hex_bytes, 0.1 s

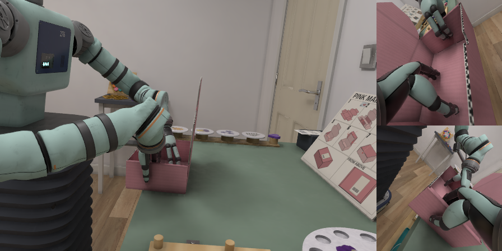R -79 280 660, 0 100 10, 5 -10 99, 15, tips 14 28 103, 17 56 104, 4 57 103. L -45 303 808, 2 100 -1, -55 2 83, 75, tips 15 3 103, 18 -86 105, 3 -85 106. Base. Camera 1117, 2 21 98, 100 -8 0

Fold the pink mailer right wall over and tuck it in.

8017F080B82B8017FFFFE800800800800800800800800800800800800800800800077800800800800800800800800800800800800
